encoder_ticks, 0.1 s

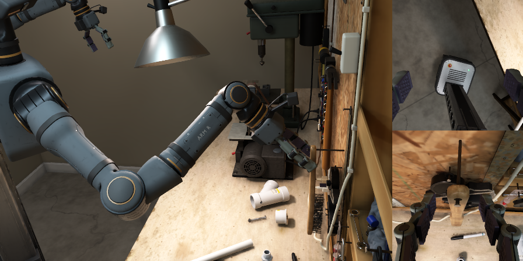R joints 22 56 98 24 -83 45, 581 -564 344, 53 -51 -68, -69 -73 0, 55. L joints 27 111 120 120 -87 -132, 394 341 494, 26 -12 -96, 31 -93 20, 106. Torso joints 911. Camera 15 -1099 819, 41 79 -45, 86 -50 -11
2298,2683,3167,2319,1099,2555,55,2356,3311,3411,3416,1058,544,106,911

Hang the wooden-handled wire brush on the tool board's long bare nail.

2296,2685,3169,2320,1098,2557,55,2357,3310,3411,3415,1057,545,106,911
